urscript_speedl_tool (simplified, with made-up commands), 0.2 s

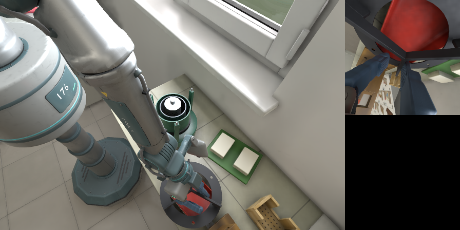R 83 599 95, 50 82 -27, 48 0 88, 32. Camera 1510, -2 83 55, 100 2 0

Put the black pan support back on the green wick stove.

speedl(in_tool([0.003, -0.003, 0.004, 0.00, 0.00, 0.00]), a=5)
rq_move(164)
